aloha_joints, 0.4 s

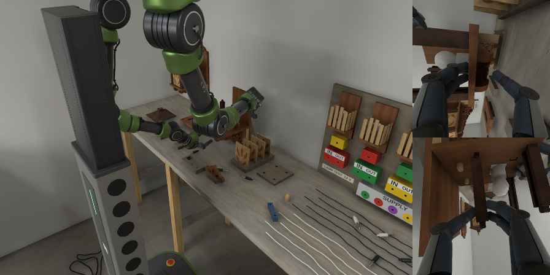R joints -21 19 71 38 -36 -158, 615 141 1058, -2 81 -59, -100 -1 1, 13, tips 0 -16 144, 12 15 147, -12 15 146. L joints -6 -19 83 -10 -23 14, 492 199 914, 99 0 -14, -14 0 -99, 40, tips 0 29 146, 12 -28 146, -12 -28 146. Torso joints 824. Base. Camera -337 -934 1711, 50 71 -50, 81 -59 -3
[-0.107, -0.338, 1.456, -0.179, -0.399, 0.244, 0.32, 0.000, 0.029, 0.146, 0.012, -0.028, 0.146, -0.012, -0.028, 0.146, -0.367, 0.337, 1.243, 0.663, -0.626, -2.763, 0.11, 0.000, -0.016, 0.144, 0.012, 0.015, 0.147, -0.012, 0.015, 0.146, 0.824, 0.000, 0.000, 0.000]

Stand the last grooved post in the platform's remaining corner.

[-0.105, -0.333, 1.441, -0.170, -0.410, 0.235, 0.20, 0.000, 0.029, 0.146, 0.012, -0.012, 0.142, -0.012, -0.012, 0.142, -0.360, 0.369, 1.137, 0.747, -0.608, -2.862, 0.00, 0.000, 0.012, 0.130, 0.012, -0.012, 0.134, -0.012, -0.007, 0.136, 0.823, 0.000, 0.000, 0.000]
